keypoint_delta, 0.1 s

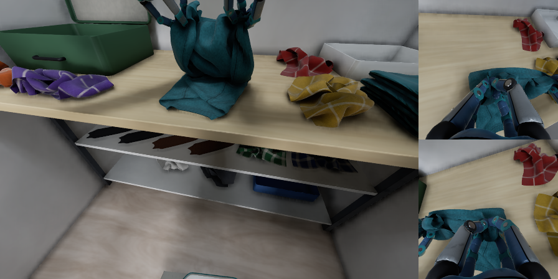R 68 17 384, 9 68 73, 39 65 -65, 1, tips 0 -4 123, 8 0 124, 0 10 124, -8 0 124. L -65 21 437, 45 68 57, 75 -64 16, 7, tips 0 10 124, 4 0 127, 0 -10 124, -13 0 122. Base. Head 5 42. Camera 982, 0 67 74, 100 0 0

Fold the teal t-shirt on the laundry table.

R492521479504494504501489511t500528476i462500462m500461464r540500462 L491522479500494505511486508t500471478i455500457m500537465r536500470 B500500500 E500499
